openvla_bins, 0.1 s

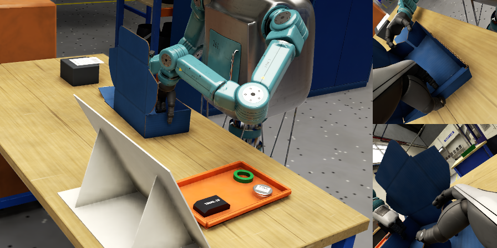R -167 -129 1969, 46 46 -76, -86 4 -50, 67, tips 20 7 125, 21 88 125, 8 89 125. L -63 -15 1805, 7 99 12, 50 7 -86, 11, tips 16 -30 124, 16 -68 125, 6 -44 70. Base. Camera 765, 9 -91 -40

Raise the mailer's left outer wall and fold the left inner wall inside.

128 128 128 128 128 128 181 128 128 128 128 128 128 128 128 128 128 128 127 131 127 130 1 128 127 128 128 129 128 128 128 128 128 128 128
